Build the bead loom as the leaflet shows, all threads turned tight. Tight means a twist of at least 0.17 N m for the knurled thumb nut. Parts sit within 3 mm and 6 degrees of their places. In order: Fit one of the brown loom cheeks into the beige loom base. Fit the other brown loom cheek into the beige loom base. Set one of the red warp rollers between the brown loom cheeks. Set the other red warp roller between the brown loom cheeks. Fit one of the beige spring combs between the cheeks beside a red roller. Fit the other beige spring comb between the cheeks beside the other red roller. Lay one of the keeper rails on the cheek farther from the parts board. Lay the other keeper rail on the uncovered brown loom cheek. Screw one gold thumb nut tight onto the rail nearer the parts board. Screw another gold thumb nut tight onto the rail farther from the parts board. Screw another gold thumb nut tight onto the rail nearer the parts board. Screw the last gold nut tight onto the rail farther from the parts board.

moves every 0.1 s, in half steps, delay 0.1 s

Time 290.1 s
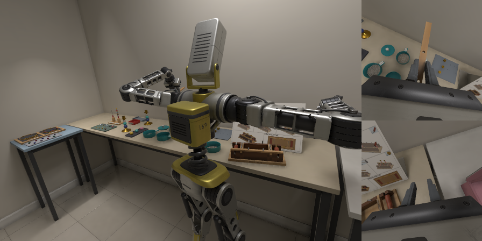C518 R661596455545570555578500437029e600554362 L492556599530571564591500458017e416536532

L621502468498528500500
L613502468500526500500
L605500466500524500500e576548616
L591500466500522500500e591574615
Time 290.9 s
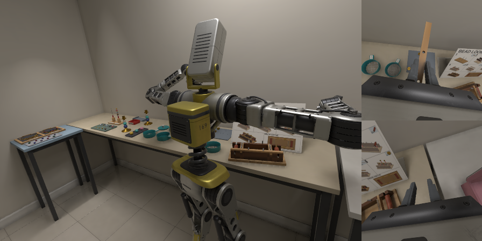C518 R661596455545570555578500437029e600554362 L531556586548573549572500431017e446555571

L595500424500526502500e614500542
L596500418498528502500e603476527
L596500418498530500500e603478517
L596500418498530500500e600476510
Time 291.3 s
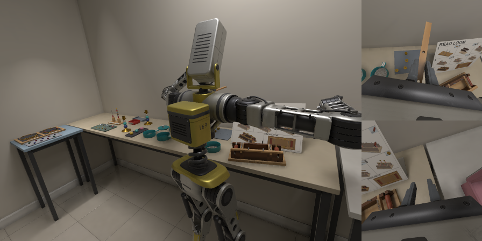C518 R661596455545570555578500437029e600554362 L554556568555574538556501417017e477556581

Re500500500 L596500418498528502500e602476502
L595500417498528502500e606484493
L592504419500528500500e599494488
L585512422500528500500
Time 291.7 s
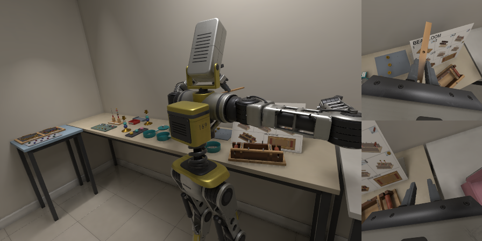C518 R661596455545570555578500437029e600554362 L575556551561575525537500407017e500552580

L573528425500528500500
L553550429500528500500
L536574434500528502500
L521592439498528502500
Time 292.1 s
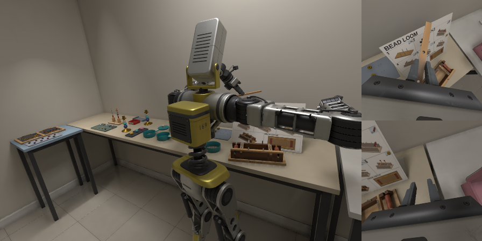C518 R661596455545570555578500437029e600554362 L589564535564576512517501401017e512556577

L512604441498528502500
L508608440500528502500
L506608440500528502500
L506608442500528502500
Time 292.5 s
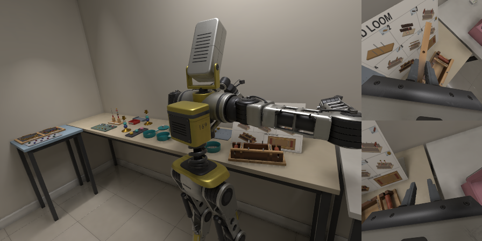C518 R661596455545570555578500437029e600554362 L592587522564577498496501400017e513570574

L508608442500528502500
L508606442500528502500
L507598446500524500500
L505576458500518500500
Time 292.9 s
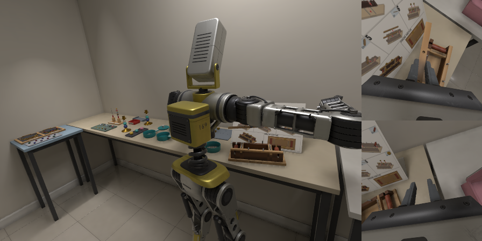C518 R661596455545570555578500437029e600554362 L594607511562578486478500403017e513579571

L502550472500512502500
L500522488500506502500
L500504498
hold
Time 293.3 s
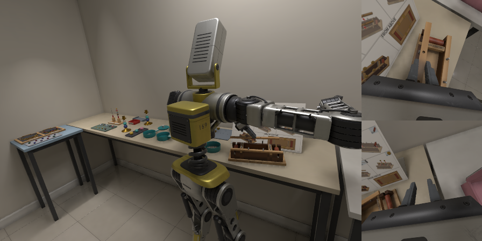C518 R661596455545570555578500437029e600554362 L594619504559578480468500405017e514585568

hold
hold
L513502507500504500500
L526508513500508500500
L520514510
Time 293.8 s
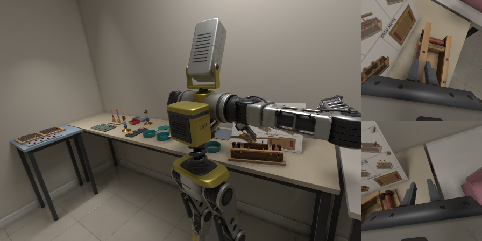C518 R661596455545570555578500437029e600554362 L596620505559578479466500406017e514584569

L507518504e497512495
L500514500e497514495
L500506500
hold
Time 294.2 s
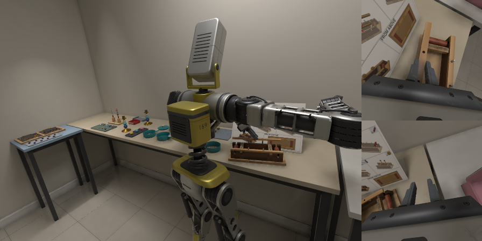C518 R661596455545570555578500437029e600554362 L598623506559578478465500406017e514586568

L500502500
hold
hold
L500506500499500504500
